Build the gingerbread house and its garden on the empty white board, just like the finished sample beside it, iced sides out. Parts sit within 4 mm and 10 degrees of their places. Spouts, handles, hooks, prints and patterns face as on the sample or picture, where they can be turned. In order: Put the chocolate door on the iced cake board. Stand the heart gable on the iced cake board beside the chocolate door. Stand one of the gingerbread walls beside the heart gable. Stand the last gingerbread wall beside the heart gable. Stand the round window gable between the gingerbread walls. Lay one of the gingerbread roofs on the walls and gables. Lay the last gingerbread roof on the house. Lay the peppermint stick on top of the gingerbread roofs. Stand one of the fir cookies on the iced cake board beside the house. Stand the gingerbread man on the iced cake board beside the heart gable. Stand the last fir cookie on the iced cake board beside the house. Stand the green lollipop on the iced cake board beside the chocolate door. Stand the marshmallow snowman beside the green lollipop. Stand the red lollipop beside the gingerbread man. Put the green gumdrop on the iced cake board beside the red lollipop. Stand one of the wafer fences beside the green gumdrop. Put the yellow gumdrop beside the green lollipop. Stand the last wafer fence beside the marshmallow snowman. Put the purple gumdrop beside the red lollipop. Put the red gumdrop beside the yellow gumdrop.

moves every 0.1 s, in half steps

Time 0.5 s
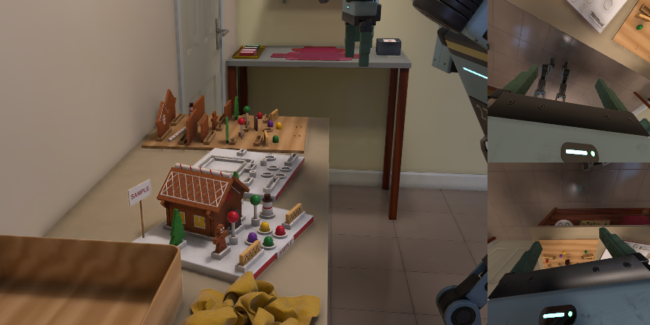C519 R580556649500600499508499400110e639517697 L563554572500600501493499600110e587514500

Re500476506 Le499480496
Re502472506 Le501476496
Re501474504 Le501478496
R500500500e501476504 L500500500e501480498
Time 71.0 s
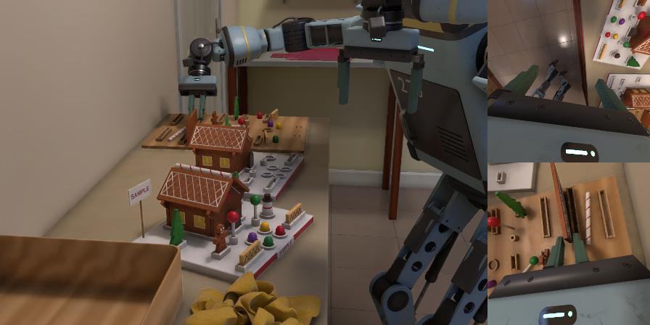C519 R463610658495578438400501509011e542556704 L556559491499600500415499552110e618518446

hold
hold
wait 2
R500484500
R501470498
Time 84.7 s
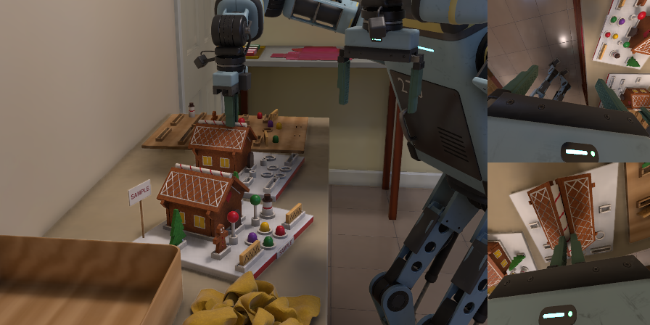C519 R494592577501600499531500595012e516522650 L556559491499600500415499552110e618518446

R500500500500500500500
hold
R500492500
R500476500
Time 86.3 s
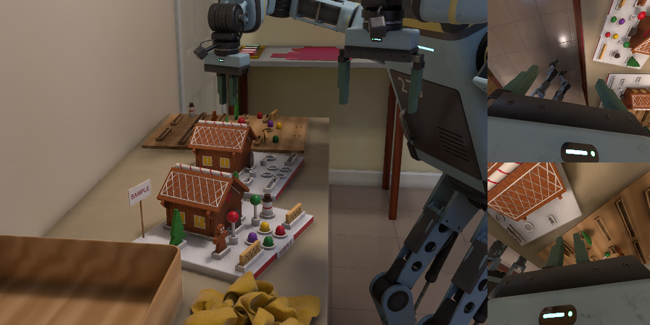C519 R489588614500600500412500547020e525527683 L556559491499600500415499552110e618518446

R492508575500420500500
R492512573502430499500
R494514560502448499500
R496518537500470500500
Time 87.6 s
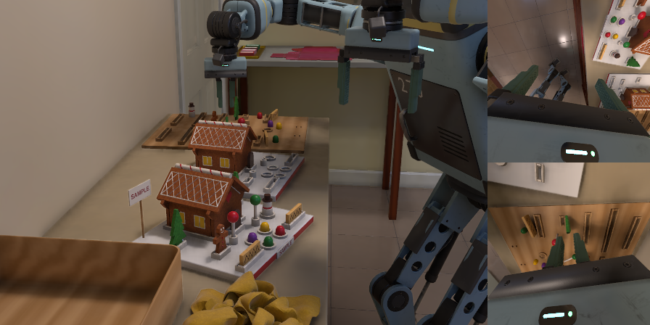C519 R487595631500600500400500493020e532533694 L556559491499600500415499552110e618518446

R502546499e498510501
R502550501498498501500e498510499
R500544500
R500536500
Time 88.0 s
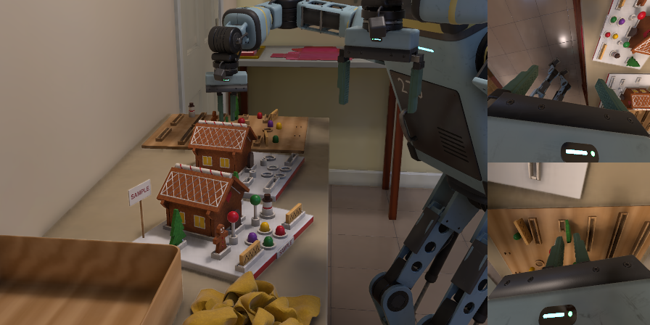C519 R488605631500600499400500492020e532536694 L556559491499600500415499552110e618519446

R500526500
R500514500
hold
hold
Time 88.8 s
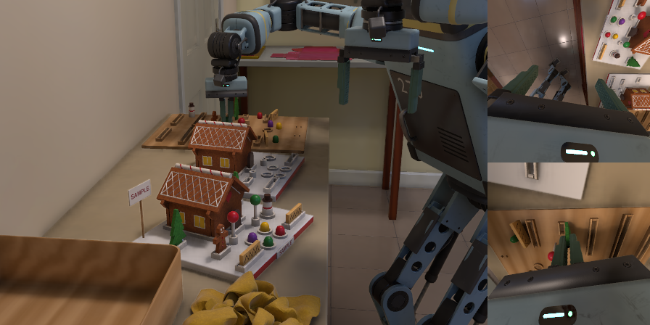C519 R488608631501600499400500492007e531537694 L556559491499600500415499552110e618519446

hold
hold
R500486500
R501472498
R505468488501504502500
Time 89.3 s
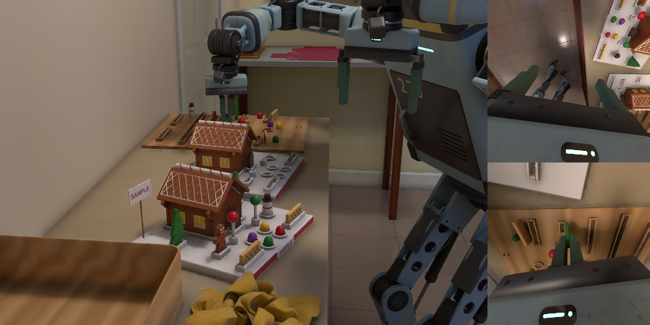C519 R488605631501600499400500492007e531537694 L556559491499600500415499552110e618519446

R509470474501508502500
R517474449500518500500
R527480426500530500500
R531482412500538500500e468472447
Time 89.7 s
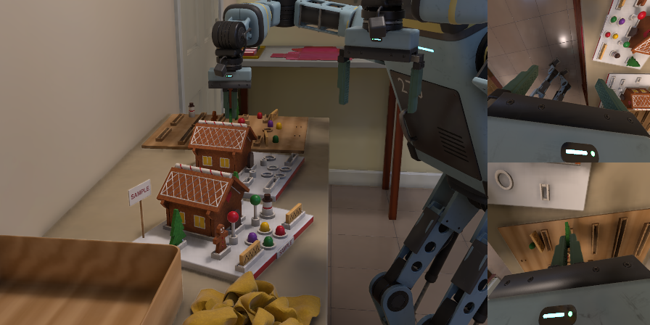C519 R492600621500600499400500505007e528534689 L556559491499600500415499552110e618519446

R531480410500540500500e468470440
R526482422500532500500
R522494440500522500500
R513512465500514500500
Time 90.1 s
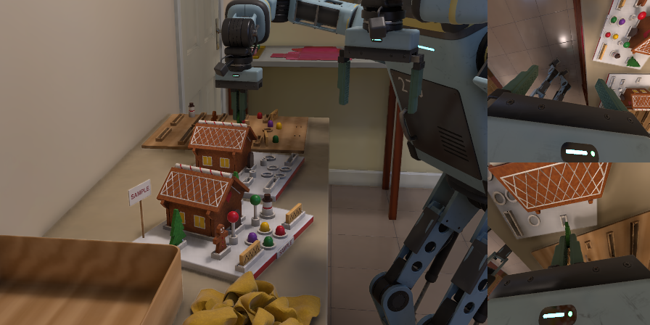C519 R498597604500600499404500528007e522529678 L556559491499600500415499552110e618518446

R506526484
R501530496
R502524499
R500514500
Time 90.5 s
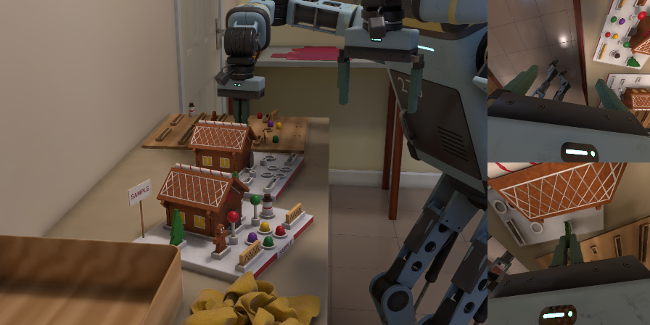C519 R499602602500600499405500531007e521531676 L556559491499600500415499552110e618518446

hold
R500500500500502500500
hold
hold
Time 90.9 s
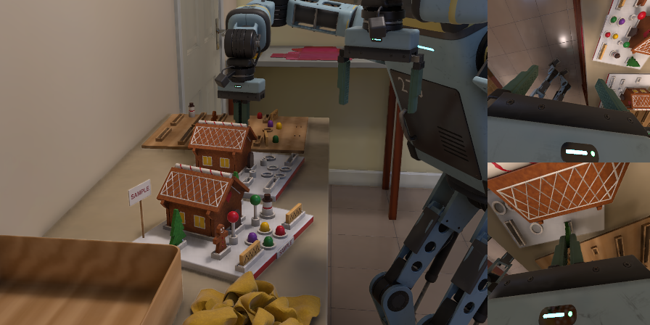C519 R499603602500600499405500532007e521532676 L556559491499600500415499552110e618518446

R499502498498498501500
R498504499
R498508501
R500512500
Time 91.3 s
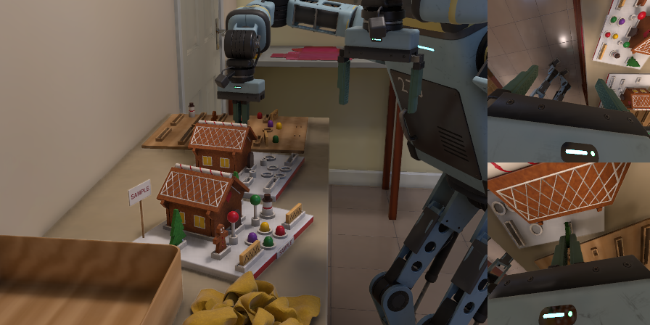C519 R498603602500600498405500531007e521532676 L556559491499600500415499552110e618518446

R500514500
R500514500
R500512500
R500508500
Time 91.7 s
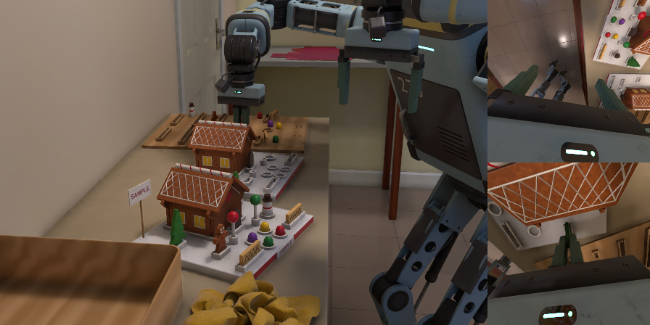C519 R499606602500600498405500531007e520534675 L556559491499600500415499552110e618518446

hold
hold
hold
R500500500499500498509
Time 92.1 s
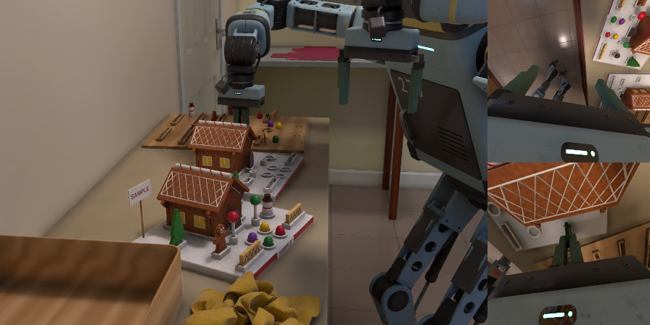C519 R499607602500600498405500531008e520534675 L556559491499600500415499552110e618518446

hold
R500500500500500500500
hold
R500492500
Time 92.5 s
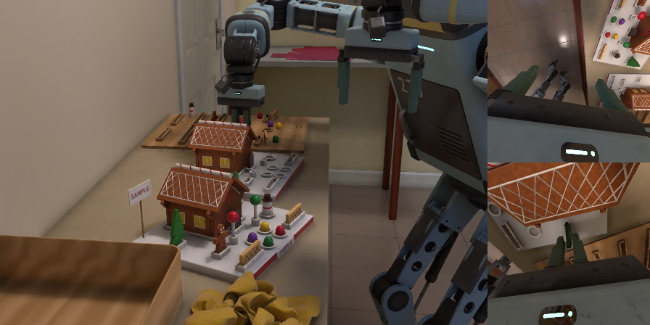C519 R499607602500600498405501531016e520534675 L556559491499600500415499552110e618518446

R500476500
R500462500
R501452502
R494458516e510478514
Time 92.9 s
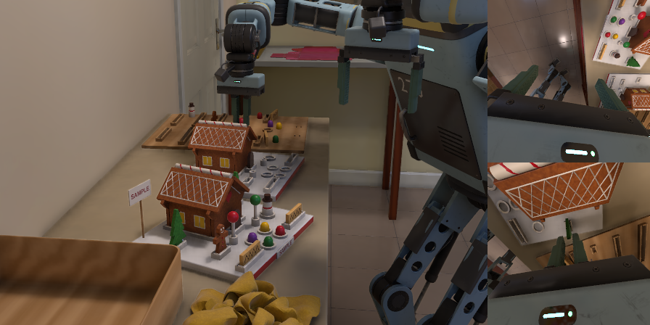C519 R498598602500600498405501531016e521531676 L556559491499600500415499552110e618518446

R486474539
R479490564500500500504
R471496589
R466498605
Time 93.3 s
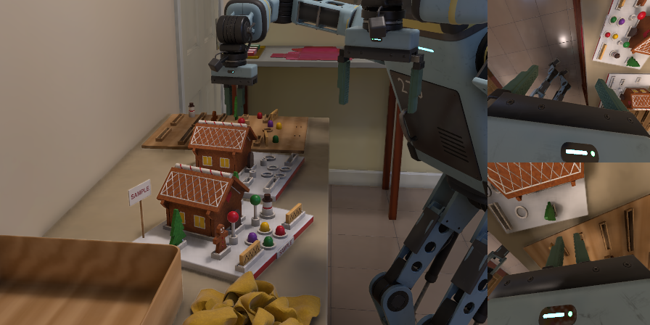C519 R493596618500600498405500531020e526531686 L556559491499600500415499552110e618519446

R463496610e540510561
R463496610502500499500
R464496608
R465498610
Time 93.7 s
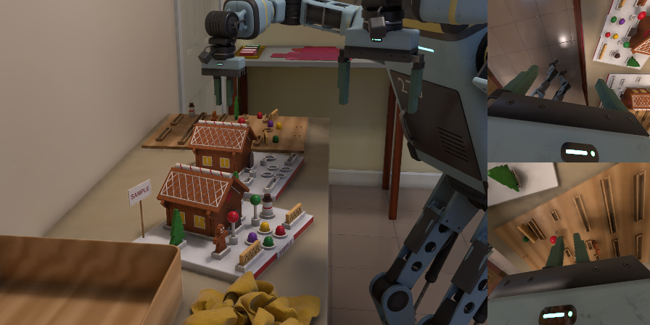C519 R485595641500600499405500531020e536534698 L556559491499600500415499552110e618519446

R464496608
R468500599
R472504585
R480512562e512502513
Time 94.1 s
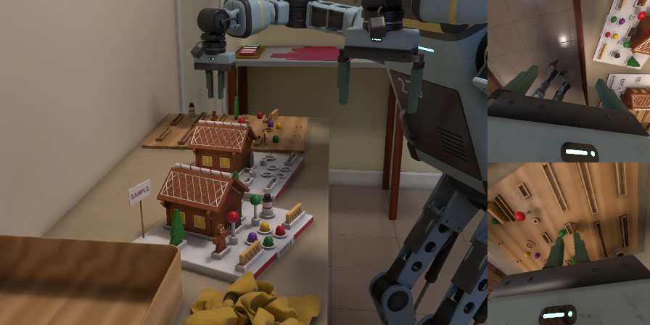C519 R478595661500600499405500531020e542538705 L556559491499600500415499552110e618519446

R489516534
R494514514
hold
hold
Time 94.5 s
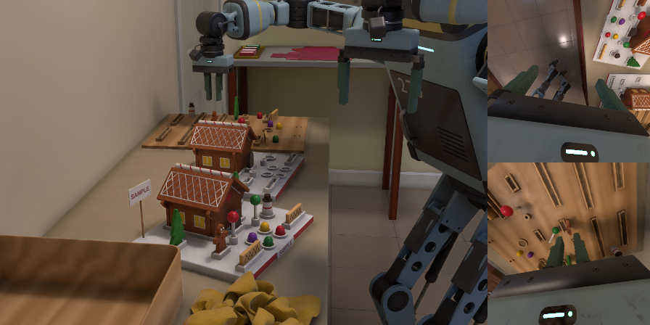C519 R477598664500600499405500531020e543538706 L556559491499600500415499552110e618518446

hold
hold
R499512498
R499526498
R499540498
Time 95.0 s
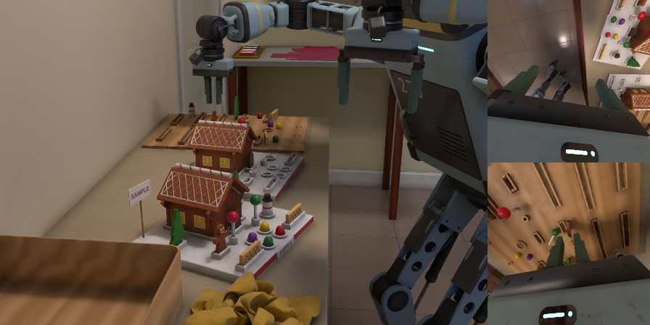C519 R477601664500600499405500531020e542538706 L556559491499600500415499552110e618518446

R499546498
R500546500
R500540500500498500500
R500528500
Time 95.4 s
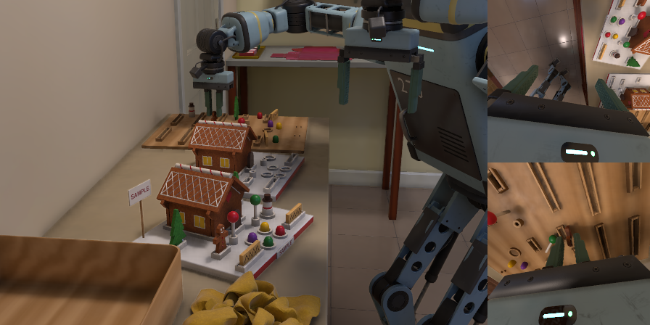C519 R477610664500600499405500530020e541541705 L556559491499600500415499552110e618518446

R500518500500500500500
R500508500
hold
R500500500
R500500500500500500488
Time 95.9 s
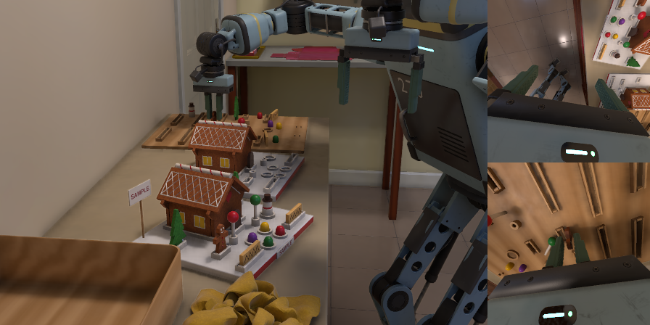C519 R477612664500600499405500531020e541541705 L556559491499600500415499552110e618518446

hold
hold
hold
hold
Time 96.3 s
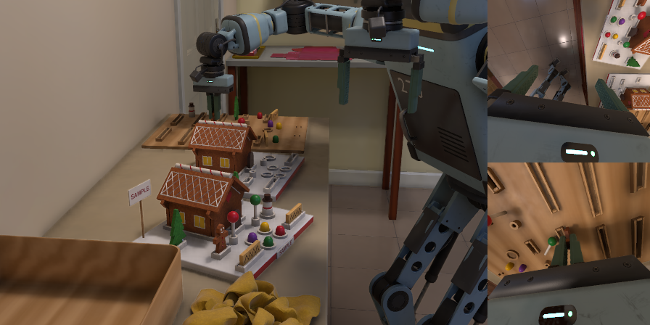C519 R477612664500600499405500531007e541541705 L556559491499600500415499552110e618518446

hold
R500484500
R501466496500498500500
R504460478500490500500
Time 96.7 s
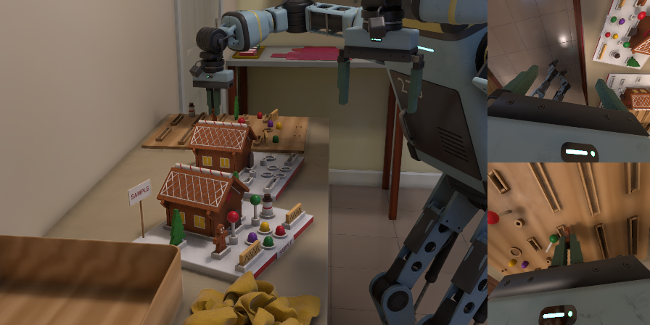C519 R477607663500600499404500529007e541541705 L556559491499600500415499552110e618518446

R510464456500480500500
R516464425500464500500e480478481
R522462400500448500500
R524460387502434499500
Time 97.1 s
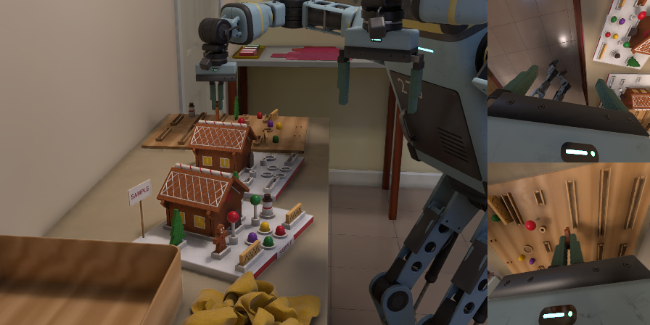C519 R481600646500600500400500499007e538537701 L556559491499600500415499552110e618519446

R523460385500426500500
R523460385499418498500
R525460389499414498500e458470439
R523462392500412500500e463468436
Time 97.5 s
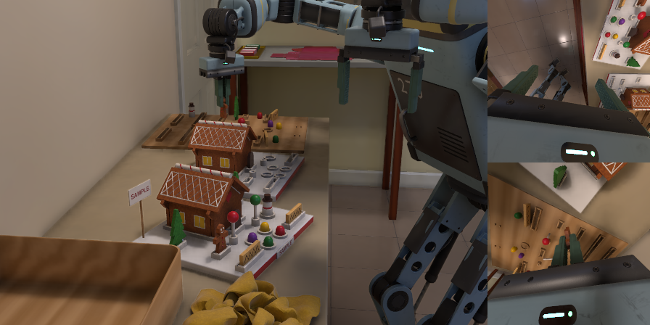C519 R486591621500600500419500441007e528531689 L556559491499600500415499552110e618519446

R522462394498412501500e464474433
R523466398500412500500e466482431
R522464400500412500500e468482426
R522466400499412498500e471482421
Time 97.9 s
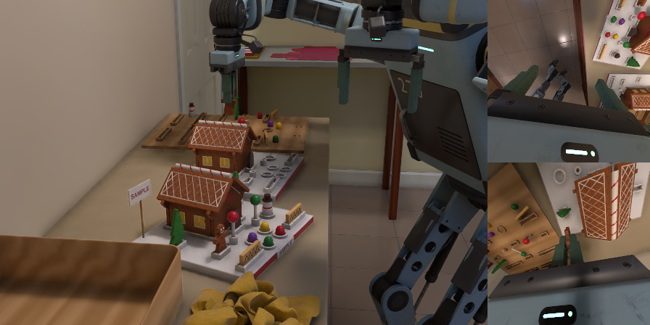C519 R491583600500600500472500404007e521526674 L556559491499600500415499552110e618518446

R521464398499412498500e477480419
R521464398498412501500
R522464396498412501500
R524462393500414500500
